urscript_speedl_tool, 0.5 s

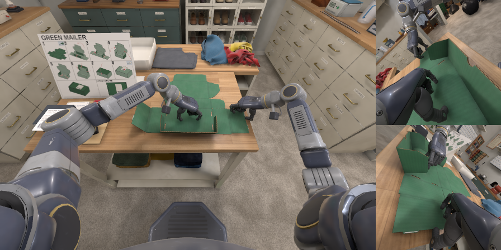R 253 540 445, -11 99 7, -86 -13 49, 31, tips 14 14 108, 16 78 108, 6 44 74, -9 41 65, -22 39 60. L 7 529 418, 1 100 1, -100 1 -5, 43, tips 15 -7 119, 15 -87 121, 7 -44 74, -10 -40 66, -21 -39 60. Base. Head 0 54. Camera 542, 0 81 59, 100 0 0

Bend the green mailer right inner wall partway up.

speedl(in_tool([0.019, 0.046, -0.071, 0.00, 0.00, 0.00]), a=5) # right
rq_move(181) # right
set_thumb([0.003, 0.003, -0.002]) # right
set_index([0.000, 0.000, 0.000]) # right
set_middle([0.000, 0.000, 0.000]) # right
set_ring([0.000, 0.000, 0.000]) # right
set_little([0.000, 0.000, 0.000]) # right
speedl(in_tool([0.000, -0.001, 0.000, 0.00, 0.00, 0.00]), a=5) # left
rq_move(151) # left
set_thumb([-0.002, -0.004, -0.001]) # left
set_index([-0.001, -0.003, 0.000]) # left
set_middle([0.000, 0.000, 0.000]) # left
set_ring([0.000, 0.000, 0.000]) # left
set_little([0.000, 0.000, 0.000]) # left
set_base([0.000, 0.000, 0.000])
set_head([0.00, 0.00])
